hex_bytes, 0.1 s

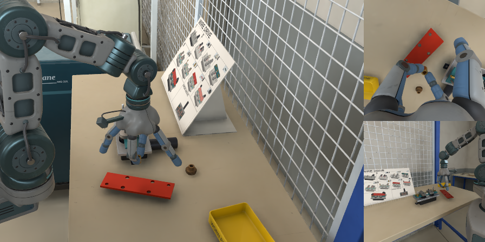R -79 671 853, 0 100 0, 23 0 97, 10, tips 0 -14 156, 99 0 155, 0 15 157, -108 0 151. Base. Camera 773, 3 54 84, 100 -6 0

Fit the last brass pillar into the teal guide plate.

8428EF78E800800800FFF800800800800800800800800800800800800800800800
